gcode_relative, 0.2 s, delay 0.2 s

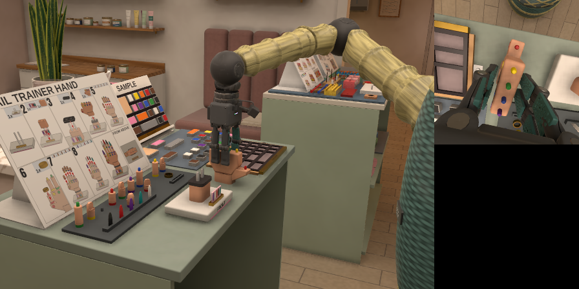R 606 -260 75, 0 0 -100, 29 96 0, 42. Camera 367 899 481, 21 -93 -30, -97 -23 2

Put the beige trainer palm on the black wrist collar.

G91 G1 X1.1 Y0.3 Z-0.1 A0.0 B0.0 C0.0 S1.7
